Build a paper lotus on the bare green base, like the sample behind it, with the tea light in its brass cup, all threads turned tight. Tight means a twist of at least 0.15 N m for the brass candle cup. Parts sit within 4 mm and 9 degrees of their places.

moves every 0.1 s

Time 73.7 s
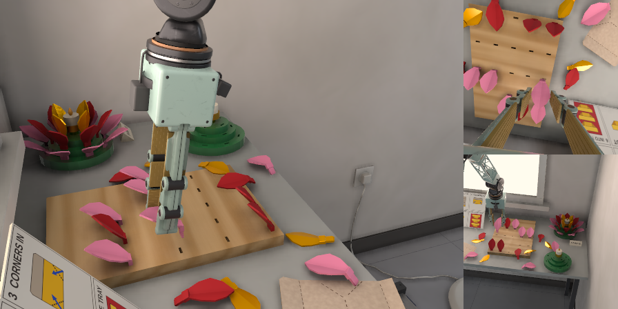C529 R476605387484599494541501409053e570436399

R507499521502487499500
R508499525503484499500
R509499527503483498500
R509500528502483498500
R510500528502483498500
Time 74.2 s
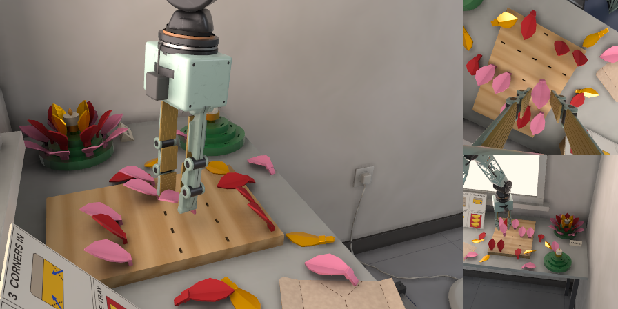C529 R481604402489599493567503426053e571434407

R510499528503483498500
R509500527503483498500
R510500527502483498500
R509500528502483498500
R509499527502483498500
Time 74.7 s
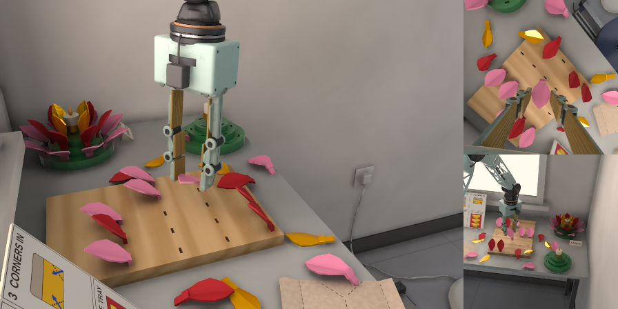C529 R486604417493600494588503453053e572434415

R510499527502483498500
R510500528502483498500
R510500528502482498500
R509500528502482498500
R509499528502483498500
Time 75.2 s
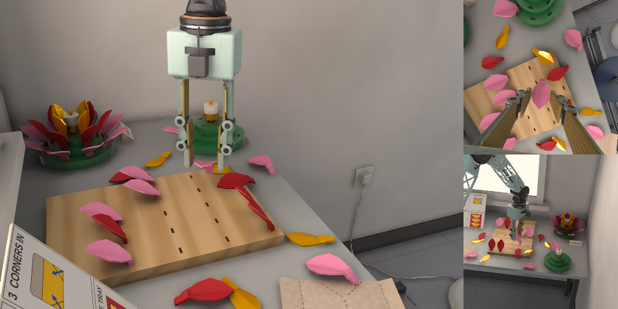C529 R491604432498600494599501485053e573434424

R509500528501483497500
R509500527501483498500
R509500527501483498500
R510499527501483498500
R509500528500482498500
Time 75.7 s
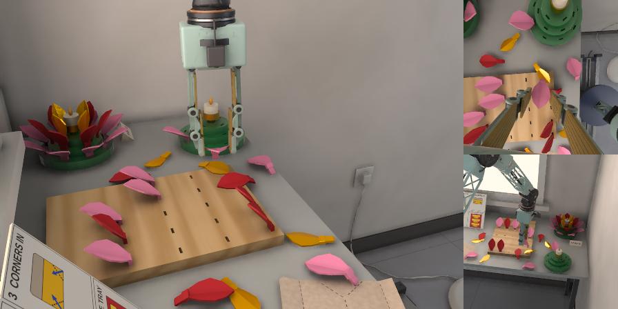C529 R496604448503600495598498519053e573435432

R510500528500482498500
R510500528500483498500
R510500527500483498500
R509500527500483498500
R509500528500483497500
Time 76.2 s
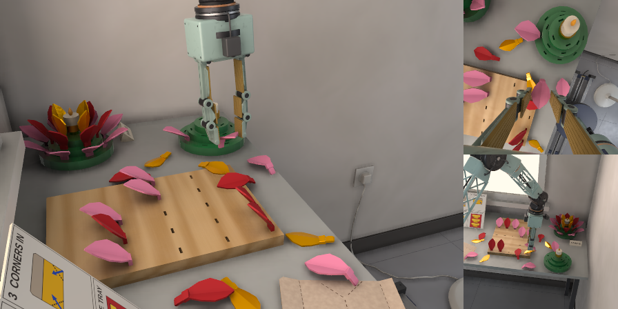C529 R501603463508600495586496551053e574436441

R510500528500483497500
R509500528500483498500
R509499527499482498500
R509499528499482498500
R510500528499483498500
